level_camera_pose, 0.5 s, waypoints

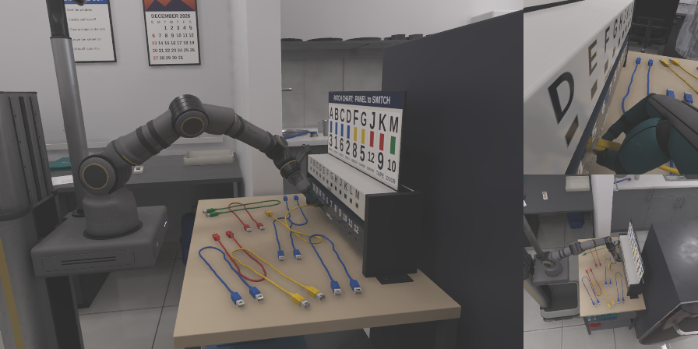R 161 325 987, 61 79 9, -3 13 -99, 0, tips 8 32 103, 13 51 105, 5 37 52. Base. Camera 394, -1 23 97, 100 3 0
R540581497561579509497513401000t500500500i500500500m500500500 B500500500

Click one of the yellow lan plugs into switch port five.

R542582498561579509495515401000t507526486i506473485m500500501
